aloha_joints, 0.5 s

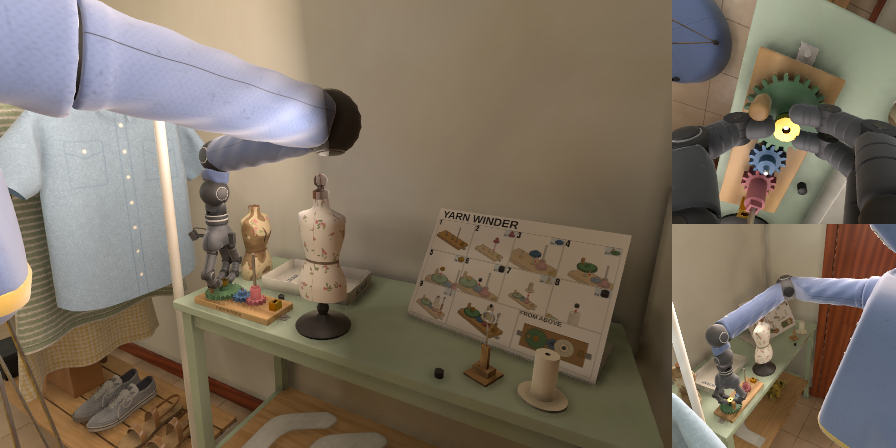R joints 82 2 -101 97 -80 -10 153, 605 198 54, 0 0 -100, 85 52 0, 14, tips 0 -20 159, 15 14 159, -15 19 161. Torso joints 774. Base. Camera 130 -736 469, 69 69 -24, 70 -71 -1
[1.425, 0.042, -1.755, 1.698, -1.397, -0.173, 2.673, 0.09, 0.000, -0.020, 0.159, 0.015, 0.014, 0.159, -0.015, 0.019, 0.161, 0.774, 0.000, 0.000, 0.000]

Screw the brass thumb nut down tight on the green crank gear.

[1.460, 0.036, -1.789, 1.702, -1.361, -0.141, 2.669, 0.10, 0.000, -0.022, 0.159, 0.015, 0.015, 0.159, -0.015, 0.020, 0.160, 0.772, 0.000, 0.000, 0.000]
